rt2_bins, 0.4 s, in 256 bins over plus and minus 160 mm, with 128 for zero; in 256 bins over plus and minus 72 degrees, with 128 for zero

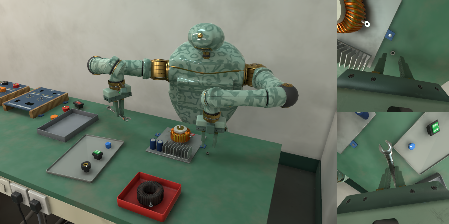R 499 -353 131, 0 0 -100, 77 -63 0, 13. L 554 43 50, -1 -2 -100, -2 100 -2, 34. Base. Camera 1545 43 694, -88 -15 -45, -17 99 0

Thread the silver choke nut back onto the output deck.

0 128 128 128 128 128 128 255 129 128 113 129 127 128 177 128 128 128
